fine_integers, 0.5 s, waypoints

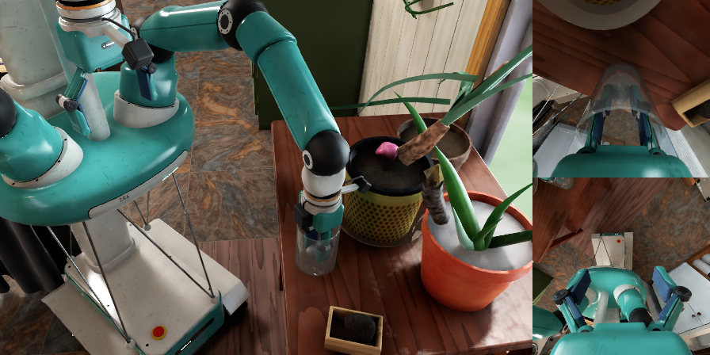R 418 -117 374, 0 0 -100, 0 -100 0, 96. L 623 99 46, 0 0 -100, 94 -34 0, 28. Camera 910 -362 711, -50 55 -67, 75 66 -2
41763,-11722,37416,-31412,-11,22,9599,62251,9915,4553,-25713,-17978,25,2785

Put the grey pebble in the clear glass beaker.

41742,-11723,37422,-31412,-11,11,9600,62170,9883,4026,-25724,-17984,13,4311
